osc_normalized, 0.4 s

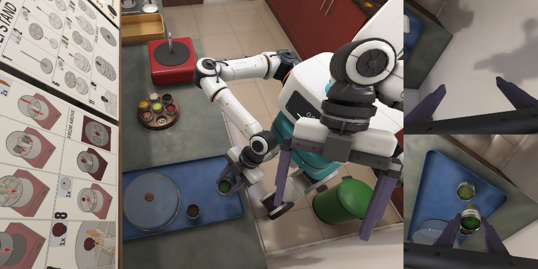R 451 -4 118, 42 2 -91, -5 100 0, 49. L 427 190 486, 37 54 -76, -47 81 35, 128. Base. Camera 649 134 884, -27 -42 -86, -86 52 2

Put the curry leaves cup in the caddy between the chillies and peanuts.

[0.072, -0.584, 0.006, 0.005, 0.008, -0.090, 0.39, 0.000, 0.000, 0.000, 0.000, 0.000, 0.000, -1.00, 0.000, 0.000, 0.000]
